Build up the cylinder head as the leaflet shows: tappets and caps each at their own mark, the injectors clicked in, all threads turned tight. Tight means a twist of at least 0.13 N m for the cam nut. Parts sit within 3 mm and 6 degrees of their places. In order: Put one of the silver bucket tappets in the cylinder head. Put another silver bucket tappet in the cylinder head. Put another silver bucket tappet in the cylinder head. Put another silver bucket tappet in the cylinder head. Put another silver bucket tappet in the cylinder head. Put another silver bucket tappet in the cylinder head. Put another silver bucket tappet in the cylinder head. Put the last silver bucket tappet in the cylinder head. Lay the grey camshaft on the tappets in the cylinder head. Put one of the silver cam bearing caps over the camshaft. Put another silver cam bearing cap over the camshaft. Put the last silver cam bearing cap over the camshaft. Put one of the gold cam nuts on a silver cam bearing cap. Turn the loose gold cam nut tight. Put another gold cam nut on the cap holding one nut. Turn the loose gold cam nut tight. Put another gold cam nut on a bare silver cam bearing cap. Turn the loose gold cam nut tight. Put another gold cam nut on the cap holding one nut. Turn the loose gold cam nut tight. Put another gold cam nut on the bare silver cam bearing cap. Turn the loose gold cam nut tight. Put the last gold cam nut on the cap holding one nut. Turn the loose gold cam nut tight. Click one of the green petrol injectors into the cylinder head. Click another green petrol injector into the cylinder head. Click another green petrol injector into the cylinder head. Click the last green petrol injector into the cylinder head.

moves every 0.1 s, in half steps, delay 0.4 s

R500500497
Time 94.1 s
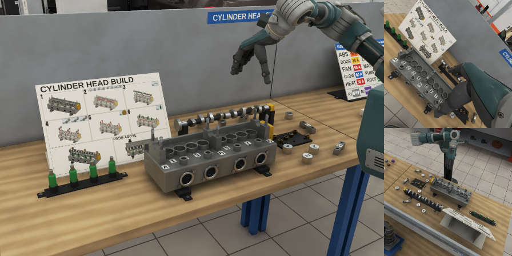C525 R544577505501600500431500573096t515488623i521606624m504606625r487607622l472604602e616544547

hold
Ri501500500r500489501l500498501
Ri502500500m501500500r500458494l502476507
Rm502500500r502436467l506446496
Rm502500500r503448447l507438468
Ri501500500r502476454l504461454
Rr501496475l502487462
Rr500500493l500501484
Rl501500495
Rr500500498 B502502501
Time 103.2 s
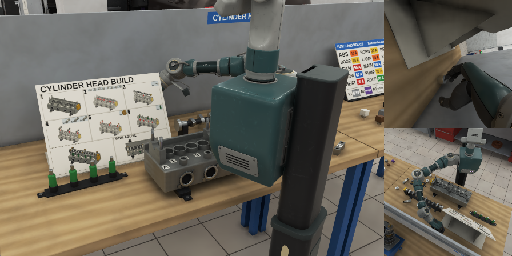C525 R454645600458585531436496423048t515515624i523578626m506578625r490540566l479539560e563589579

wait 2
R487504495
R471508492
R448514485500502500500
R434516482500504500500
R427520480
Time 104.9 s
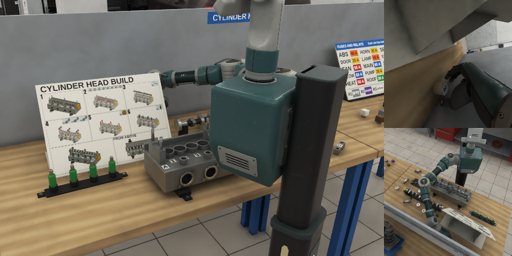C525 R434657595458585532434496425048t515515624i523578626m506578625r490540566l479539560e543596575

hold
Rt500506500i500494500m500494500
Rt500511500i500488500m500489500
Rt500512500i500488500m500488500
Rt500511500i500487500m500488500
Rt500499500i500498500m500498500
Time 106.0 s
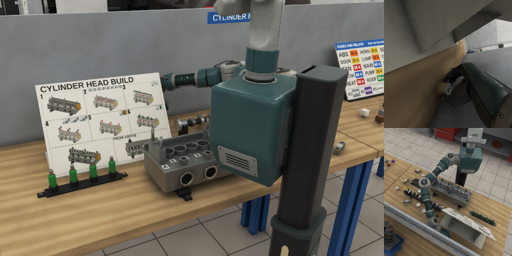C525 R434659595458585532434496425031t515521625i524567626m506568626r490540566l479539560e543597574

hold
R500490497r500500497
R506486497i497486496r500500497l500500498
R511476498
R527470500
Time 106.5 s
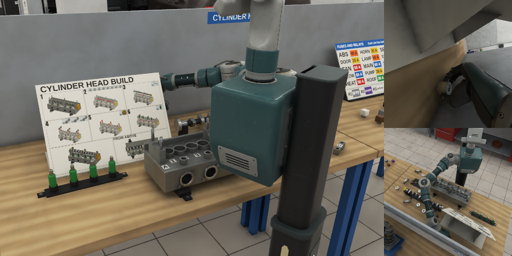C525 R434659595458585532434496425028t515525624i525567625m507568625r490540562l479539556e543597574

R545464502r500501498l500501498
R561462506
R568464508
R570466508m499488496r499501499l500501499
R570464508
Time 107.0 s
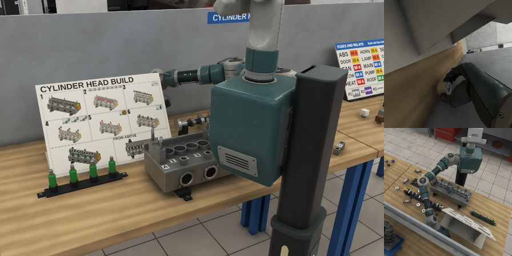C525 R437654595458585532434496425028t515524624i524567626m507567625r490540559l479539553e546595576

R569462507
R566460507r500502499l500501500
R559460505
R552464503
R537472501
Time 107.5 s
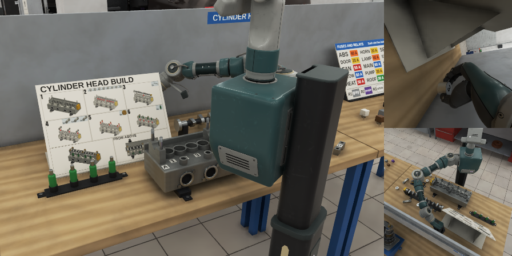C525 R454646598458585532434496425028t515524624i524567626m506567625r490541557l478541551e563589579

R525482501
R514490498
hold
hold
R500498497
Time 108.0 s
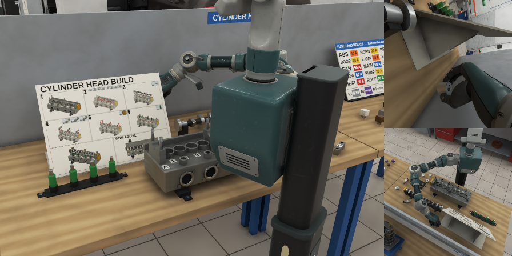C525 R467637600458585532434495425028t515524624i524567626m506567625r490543556l478542551e577586578

hold
R503496497
R511482498504496502500
R526466498508490500500
R544448503515482502500
R558436506518476502500
R570424508524470502500
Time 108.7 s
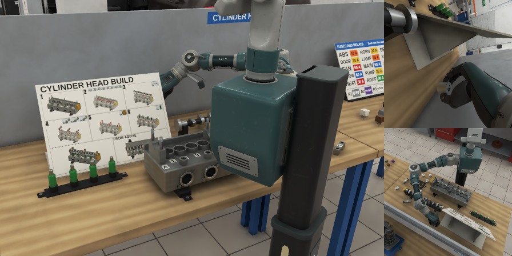C525 R469636600458585532434496425028t515524624i524567626m506567625r490543556l478542551e579586578

R578418504530464502500
R584416499532458503500
R585416492535454503500t504526492
R584416485537450501500
R584420479541446500500
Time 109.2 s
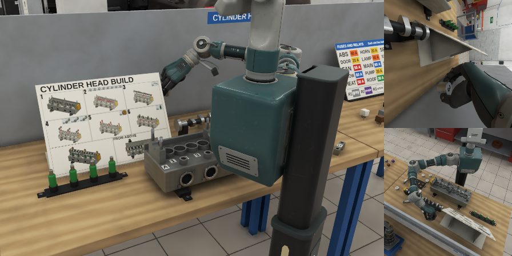C525 R481621602450579536450507414028t515524624i524567626m506567625r490543556l478542551e588583576

R583424472544440500500
R580432466544436500500
R571442461544434500500
R559452458542434501500
R543464455541432503500
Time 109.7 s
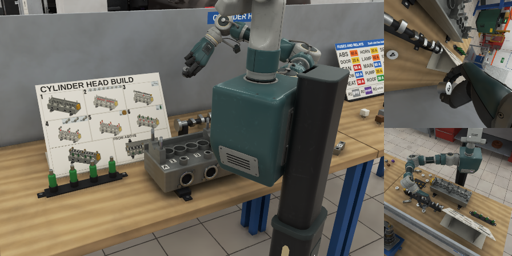C525 R502600599433566534489536407028t516524624i524567626m506567625r490543556l478542551e601580571

R528476454539430504500
R511488457538428503500
R500496456537428504500
R487500457537430504500
R480504458535430503500e484492507
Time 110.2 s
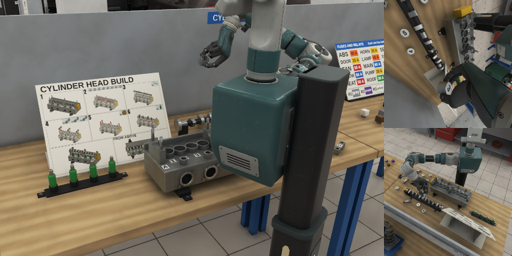C525 R516587589418555512535566434028t516524624i524567626m506567625r490543556l478542551e609580567

R473506459537430501500e477486511
R467506459537430501500
R463508461535430500500
R459508462537430498500
R456510462538430497500
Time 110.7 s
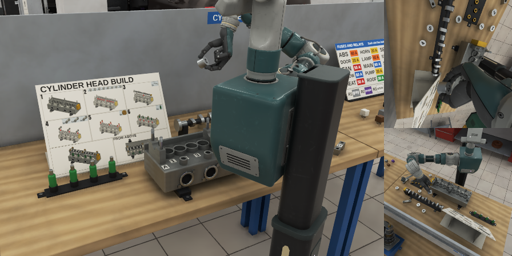C525 R515587577419554477558581488028t516524624i524567626m506567625r490543556l478542551e607579568

R452510460538430497500
R450512459537430496500
R448512459538432494500t502526492e437480515
R445512456538432494500e434476512
R442512453537432493500
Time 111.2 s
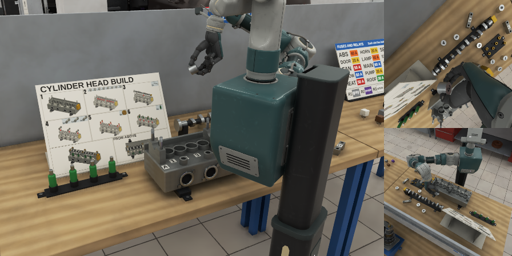C525 R505590567443567452547574548028t516524624i524567626m506567625r490543556l478542551e596575573

R441512448537432493500
R440514447539432491500
R438512443539432491500
R440512438539432491500e420464490
R440512433540432493500e424454483
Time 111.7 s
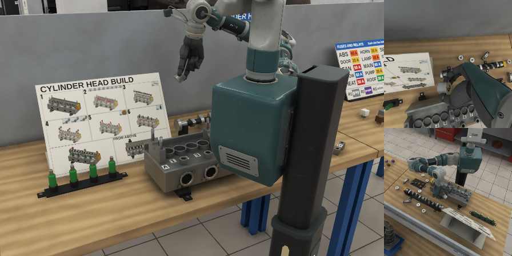C525 R493594557478585452508550586028t516524624i524567626m506567625r490543556l478542551e579570577

R442512429541432492500e417460479
R442512423541434492500e408472474
R442512417541434492500e408472468
R445512412541434492500
R449514408541436492500
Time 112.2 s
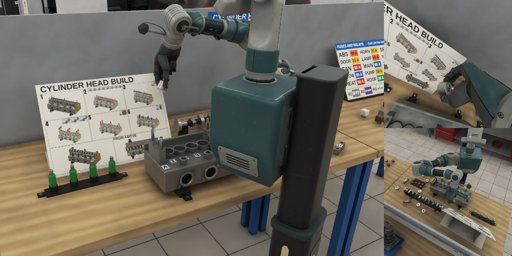C525 R478598544507598480456521587028t516524624i524567626m506567625r490543556l478542551e557562576

R457514407540440493500
R463512411537446496500
R472510423530454497500
R480508437524464497500
R487506454517474498500
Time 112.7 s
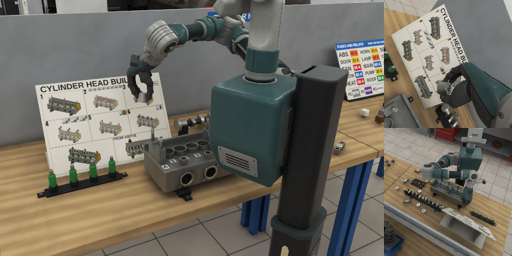C525 R464602525515596523415501553028t516524624i524567626m506567625r490543556l478542551e533554567

R494502470510484499500
R498500483
R500500492501498501500
hold
hold
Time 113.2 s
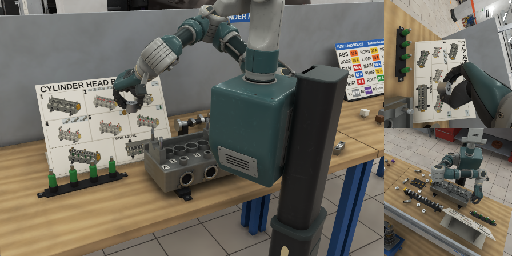C525 R458604510506588548402495521028t516524624i524567626m506567625r490543556l478542551e517549555

R500498497
B498500496
B491500485
B481501468
Rt501526491 B471503452
B463504438
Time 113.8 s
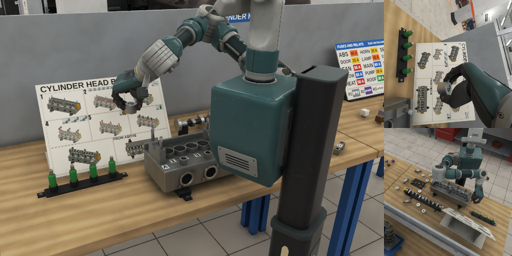C525 R458604509505587549402494519028t516524624i524567626m506567625r490543556l478542551e516549554

B458505430
B455506425
B456506426
B459505431
B465504440
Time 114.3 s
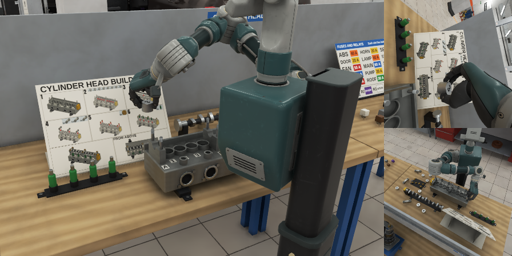C525 R473604513511587548405494531027t515524624i524567626m506567625r490543556l478542551e536549551

B473503453
B482502468
R497500500 B492501485
hold
hold
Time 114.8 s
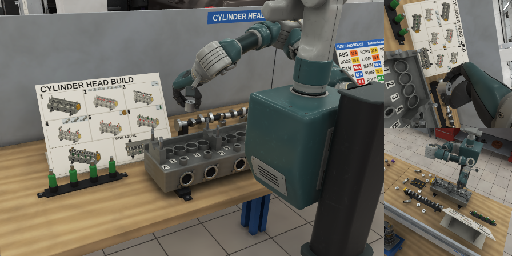C525 R502604515521587544415494552027t515524624i524567626m506567625r490543556l478542551e576549536

hold
Rt503526492
hold
hold
hold
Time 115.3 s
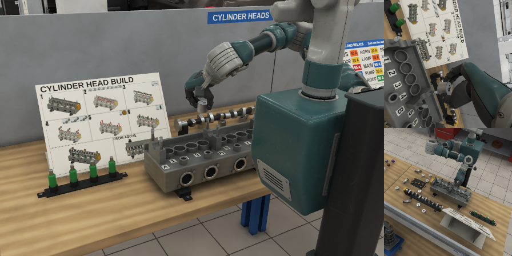C525 R512604515525587542419495558027t515524624i524567626m506567625r490543556l478542551e584549531

hold
R493512493
R486526488
R475546482
R470562479
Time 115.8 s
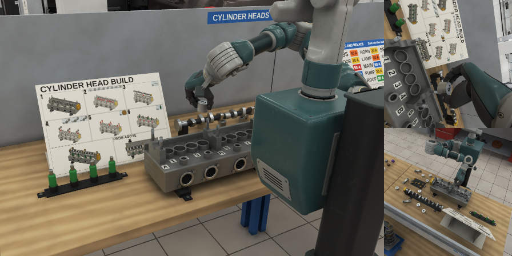C525 R512604515525587542419494558027t515524624i524567626m506567625r490543556l478542551e584549531

R470576479
R475578482
R483570488
R492556491
R496540496
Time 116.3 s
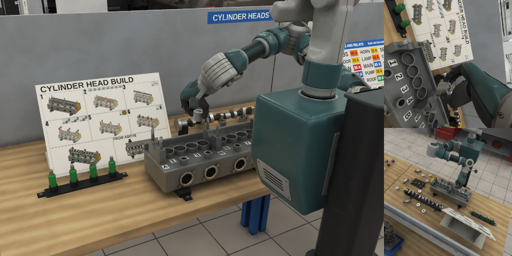C525 R508612512525587542419494558027t515524624i524567626m506567625r490543556l478542551e577553531

R499524496
R500512497
hold
hold
hold
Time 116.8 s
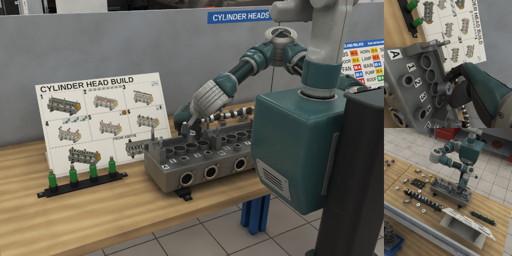C525 R504628510525587543419494558027t515524624i524567626m506567625r490543556l478542551e569561530

hold
hold
R500500500
Rt504526492
R499500499
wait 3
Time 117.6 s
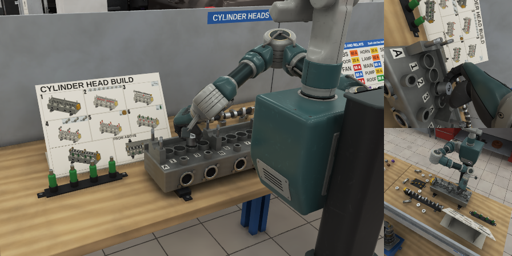C525 R504630510525587543419494558027t515524624i524567626m506567625r490543556l478542551e569562531

R500504497
R499508496
R499512496
R500512497
R500512497
R500510497
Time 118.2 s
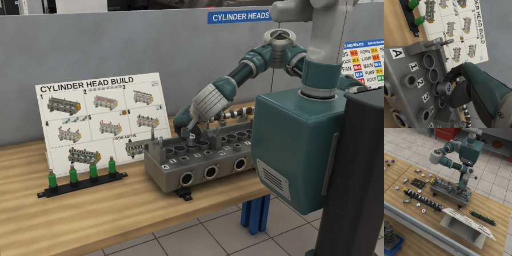C525 R504630510525587543419494558028t516524624i524567626m506567625r490543556l478542551e569562531

R499506496
hold
hold
hold
Rt501514497i499493498m500494498
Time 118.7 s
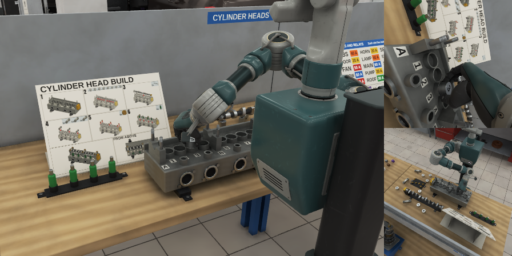C525 R504634510525587543419494558028t516524624i524567626m506567625r490543556l478542551e568564531

Rt501500500i500499500m500499500
R500498497t500499500i500501500m500501500
R500494497t500499500i500502500m500502500
R500482497t500499500i500502500m500502500
R499466499t500498500i500503500m500503500
R501442499t500493500i500509500m500508500r500499504l501498502
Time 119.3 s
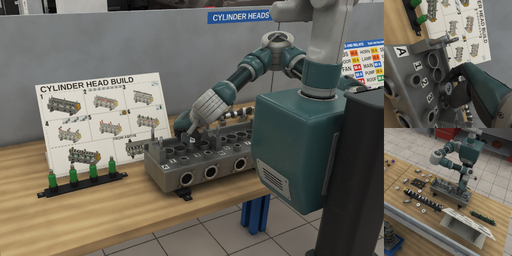C525 R504634510524587543419494558029t516523624i523567626m506568625r490543556l478542551e568564531

R506424503t499494500i500508500l501497503
R519410520500502500500t499496500r500498507l500498505e551460507
R535414538499504501500r500500504l500499504
R556440563497508503500r500501503
R569470577496512501500i500499500r500500502l501500502
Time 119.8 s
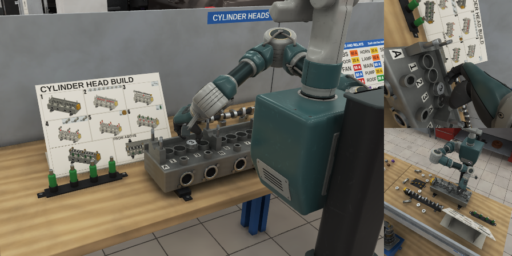C525 R504627510525587543419494558037t516520624i524572626m506572626r490543557l478541551e570560530

R575496586496516501500
R575506586494518503500l500500502
R575512586494518503500r500499501l500500502
R576512585496518504500r500499501
R576512585496520504500r500499501
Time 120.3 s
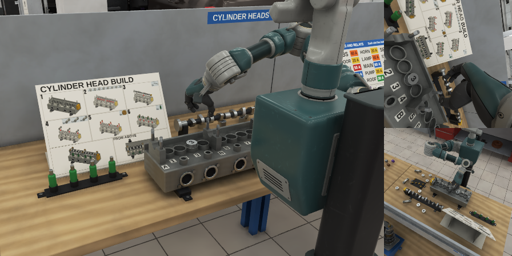C525 R515611522526588539422495562047t515516624i524578626m506577626r490542563l479539557e589553534

R575510586494520505500r500500501
R575510589494520505500r500500501
R576510588496518504500
R575512586496518504500
R575510586497520506500
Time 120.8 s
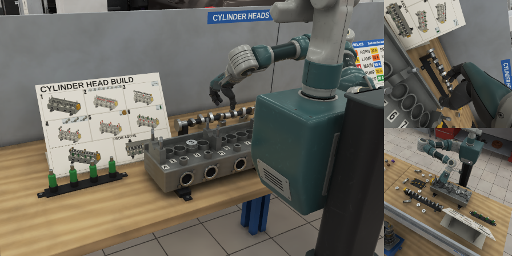C525 R534613544528591530433496574046t515516624i524577626m506577626r490540565l479539559e616560537

R575510586496520507500e566520477
R576510585496520507500e557516477
R576510585497518506500
R578510586497518506500
R576510588497518506500
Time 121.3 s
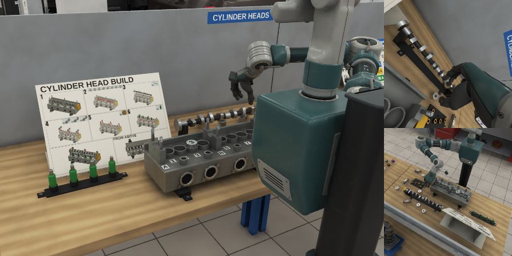C525 R554617566528594521447497585046t515516624i524577626m506577626r490540566l479539559e637567533

R575510586497520506500
R575510586498520507500
R576510585498518507500
R579510585498518507500
R578510586498518507500e497506503
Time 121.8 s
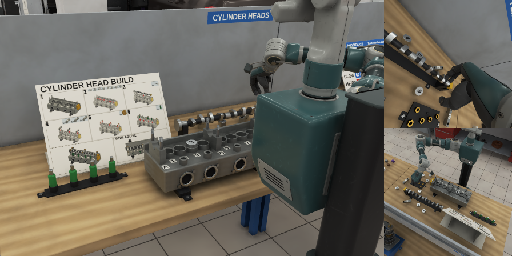C525 R574620588526596512462499592046t515516624i524577626m506577626r490540566l479539559e648571528

R575510586498518507500e487504509
R573510585500518506500e480504513
R575514583500516506500e474508516
R572520580500512503500
R560538564500506503500
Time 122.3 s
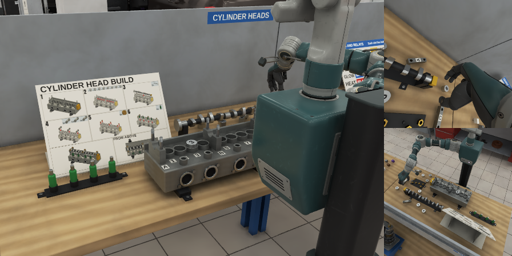C525 R594623610522597505478500597046t515516624i524577626m506577626r490540566l479539559e650574527

R541554547501504501500
R522562523
R507554507
R500540497
R499526496
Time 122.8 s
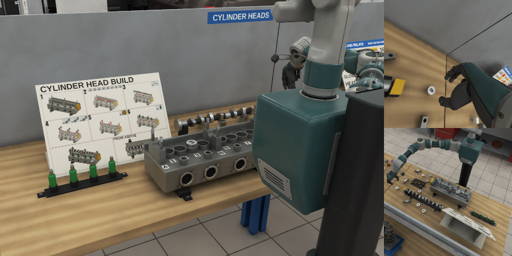C525 R612628631518598501489501599046t515516624i524577626m506577626r490540566l479539559e644576531

R496512496
hold
hold
hold
hold
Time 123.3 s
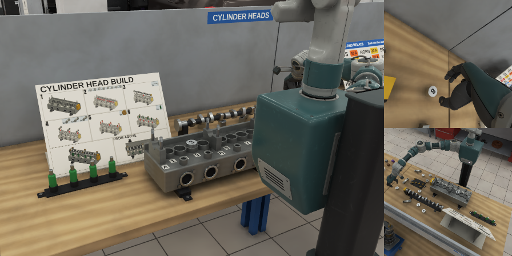C525 R615641634518598502490500600046t515516624i524577626m506577626r490540566l479539559e641581533

hold
hold
R499496496
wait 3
R500510494
R502526493
R503546492
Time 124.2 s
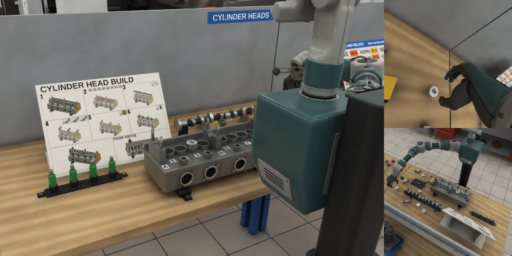C525 R615641634518598502490500600046t515516624i524577626m506577626r490540566l479539559e641582533

R503556492
R503556492
R500548494
R500534497
R499522496
R499508496
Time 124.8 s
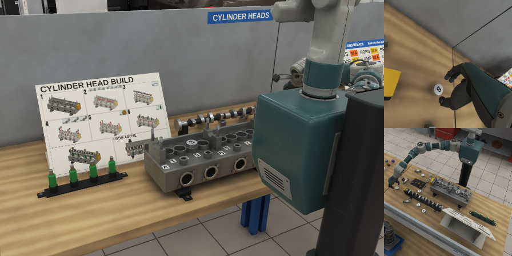C525 R616650633518598502490500600046t515516624i524577626m506577626r490540566l479539559e641585533

hold
hold
hold
R496498496
hold
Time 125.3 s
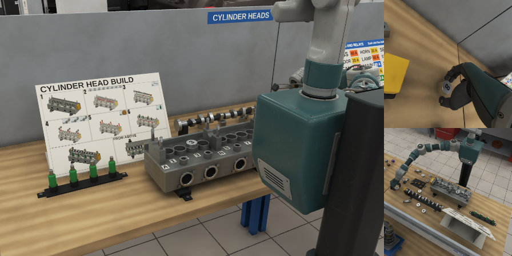C525 R616658633518598502490500599046t515516624i524577626m506577626r490540566l479539559e640588533

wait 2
Rt500503500i500496500m500497500
Rt500509500i500490500m500491500
Rt500512500i500486500m500487500
Rt500512500i500486500m500487500
Rt500505500i500497499m500495500
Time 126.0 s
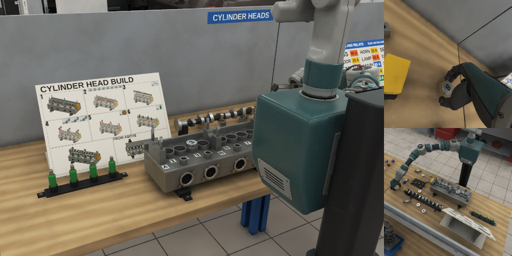C525 R615658633518598502490500599046t515516624i524577626m506577626r490540566l479539559e640588533

Rt501510498i499495498m500498498r500500499l500500499
Rt502521494i498491496m500494496r500500497l501500497
Rt503527491i498486496m499490495
Rm499489495r500500497
R499496496t503526491i498483495m499486495r500500497l501500497
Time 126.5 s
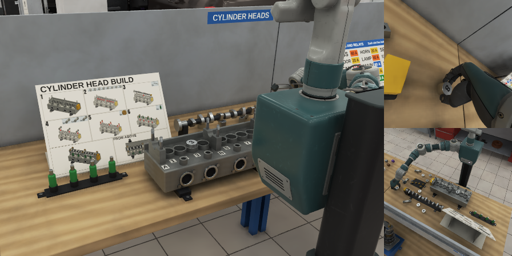C525 R615658633518598502490500599029t514522625i524566626m506567627r490540566l479539559e640588533

R499494496m500486495
R500490497r500500497
R499486496r500500497l500500498
R499478496
R497464494
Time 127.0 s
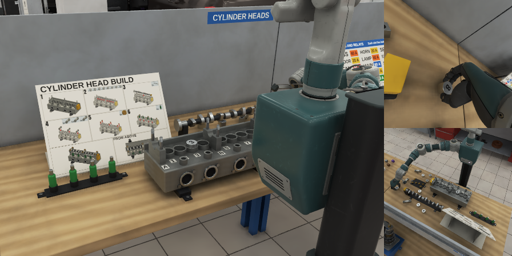C525 R615658633518598502490500599026t515525624i525566626m505567625r490540562l479539555e640588533

R493440490t504527492r499501498l500501499
R488422478
R473418454500498500500
R460426431500494500500r500501499l500501499
R446438413500492500500e542474475
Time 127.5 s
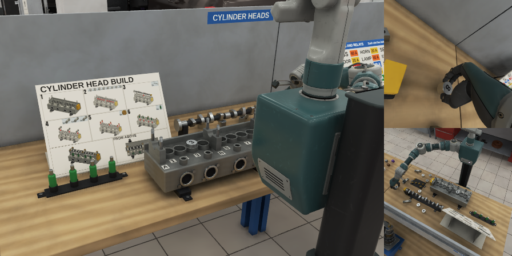C525 R615653633518598502490500599026t515525624i525565626m506567625r491540558l479539553e641586533

R442450406499492499500e538476473
R440456403499492499500i496485495r500501499l500501499
R441458402499490499500
R440458400500490500500
R440458400499490501500
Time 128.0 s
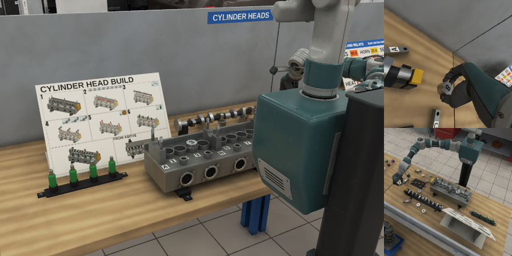C525 R606635619517598503486499599026t515524624i525565626m506566625r490541557l478541551e651579527

R440458403499490501500
R440458403497490500500
R438458402499490499500
R438458402499490499500
R438458402497490500500e486476508
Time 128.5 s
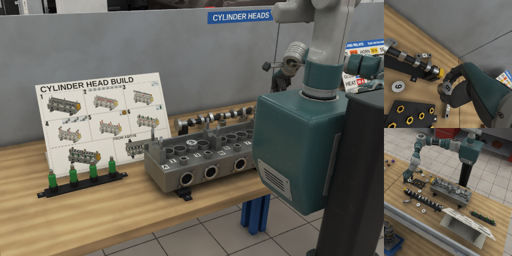C525 R593626597517598505479499598027t515524625i524566626m506566625r490542556l478542551e658576522

R438458402497490500500
R438458402500492500500
R438460402500492500500
R438466402497490500500
R440476403497490500500
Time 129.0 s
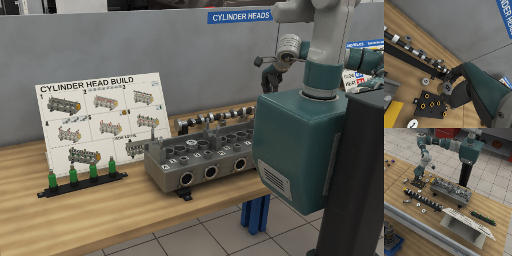C525 R578615574517598506471500596027t515524625i524566626m506566625r490542556l478542551e656573522

R444512410499492499500
R454550425500494500500e453494522
R469580452e470514520
R487586477499498501500e485530514
R497578491t502528491m500489496r500501500e497532508
